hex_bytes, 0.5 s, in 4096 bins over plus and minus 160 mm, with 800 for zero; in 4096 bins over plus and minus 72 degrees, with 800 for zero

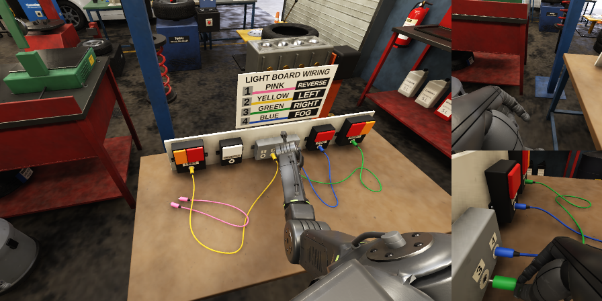R 261 644 589, -21 81 55, 97 24 2, 0, tips 11 30 105, 14 45 106, 5 37 57, -8 35 51, -18 34 46. L -471 523 91, 61 76 20, 56 -24 -80, 26, tips 12 -12 104, 13 -66 106, 5 -36 62, -8 -34 55, -18 -33 50. Base. Head -27 45. Camera 694, 0 70 71, 100 0 0

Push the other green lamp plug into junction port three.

8387EB8258007FF805FFF800800800800800800800800800800800800800800800800800800800800800ABF800800800800800800800800800800800800800800800800800800800800
